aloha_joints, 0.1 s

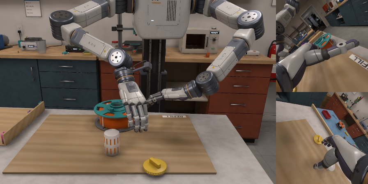R joints 66 46 -92 94 43 -43 47, 597 -186 918, 0 0 -100, 94 33 0, 86, tips 15 -4 124, 21 98 126, 4 97 126, -13 98 121, -28 98 105. L joints 75 17 -122 74 -10 40 65, 435 -60 880, -14 -35 -93, 35 86 -37, 81, tips 120 -12 55, 21 -106 124, 1 -110 125, -13 -120 116, -34 -118 92. Torso joints 820. Base. Camera 1322 -275 1280, -94 12 -33, 12 99 1
[1.307, 0.290, -2.135, 1.298, -0.176, 0.690, 1.138, 0.84, 0.120, -0.012, 0.055, 0.021, -0.106, 0.124, 0.001, -0.110, 0.125, -0.013, -0.120, 0.116, -0.034, -0.118, 0.092, 1.149, 0.810, -1.607, 1.640, 0.757, -0.744, 0.827, 0.90, 0.015, -0.004, 0.124, 0.021, 0.098, 0.126, 0.004, 0.097, 0.126, -0.013, 0.098, 0.121, -0.028, 0.098, 0.105, 0.820, 0.000, 0.000, 0.000]

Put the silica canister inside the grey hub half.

[1.307, 0.290, -2.135, 1.297, -0.176, 0.691, 1.138, 0.84, 0.120, -0.012, 0.055, 0.022, -0.110, 0.122, 0.001, -0.110, 0.125, -0.013, -0.119, 0.116, -0.034, -0.117, 0.092, 1.157, 0.844, -1.610, 1.610, 0.814, -0.700, 0.757, 0.90, 0.015, -0.004, 0.124, 0.021, 0.098, 0.126, 0.004, 0.098, 0.126, -0.013, 0.097, 0.121, -0.028, 0.098, 0.106, 0.820, 0.000, 0.000, 0.000]
